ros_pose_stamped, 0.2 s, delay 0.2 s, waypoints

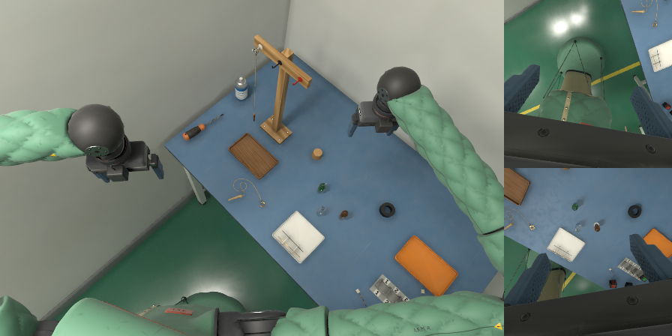R 574 -581 492, 2 -3 -100, -4 -100 3, 96. L 444 20 597, 0 0 -100, 0 -100 0, 110. Camera 136 -217 1338, 38 -4 -92, -7 -100 1
right_pose: {position: {x: 0.5735, y: -0.5806, z: 0.4918}, orientation: {x: 1.000, y: -0.020, z: 0.012, w: 0.014}}
right_gripper: {position: 0.0957}
left_pose: {position: {x: 0.4439, y: 0.0204, z: 0.5970}, orientation: {x: -1.000, y: 0.000, z: 0.001, w: 0.001}}
left_gripper: {position: 0.1100}

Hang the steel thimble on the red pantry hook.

right_pose: {position: {x: 0.6272, y: -0.5190, z: 0.5013}, orientation: {x: 0.989, y: -0.107, z: 0.071, w: 0.072}}
right_gripper: {position: 0.0357}
left_pose: {position: {x: 0.4440, y: 0.0211, z: 0.5966}, orientation: {x: -1.000, y: 0.000, z: 0.000, w: 0.001}}
